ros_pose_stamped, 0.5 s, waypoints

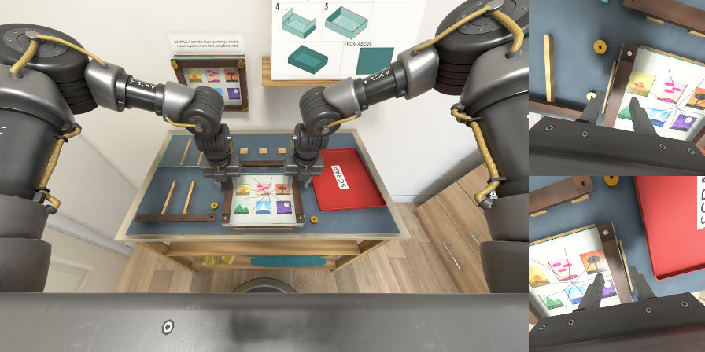R 476 -118 93, 1 0 -100, -2 -100 0, 46. L 470 128 94, 0 0 -100, 3 -100 0, 46. Base. Head 0 53. Camera 123 -2 597, 61 0 -79, 0 -100 0
right_pose: {position: {x: 0.4760, y: -0.1179, z: 0.0931}, orientation: {x: -1.000, y: 0.011, z: -0.004, w: 0.002}}
right_gripper: {position: 0.0458}
left_pose: {position: {x: 0.4698, y: 0.1280, z: 0.0939}, orientation: {x: -1.000, y: -0.016, z: 0.002, w: 0.001}}
left_gripper: {position: 0.0458}
base: {forward: 0.0000, left: 0.0000, turn_left: 0.000}
head: {pan: 0.001, tilt: 0.918}

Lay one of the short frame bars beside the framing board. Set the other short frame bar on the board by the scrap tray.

right_pose: {position: {x: 0.4737, y: -0.1177, z: 0.0621}, orientation: {x: -1.000, y: -0.001, z: -0.001, w: 0.001}}
right_gripper: {position: 0.0074}
left_pose: {position: {x: 0.4727, y: 0.1267, z: 0.0628}, orientation: {x: -1.000, y: -0.003, z: -0.001, w: 0.000}}
left_gripper: {position: 0.0074}
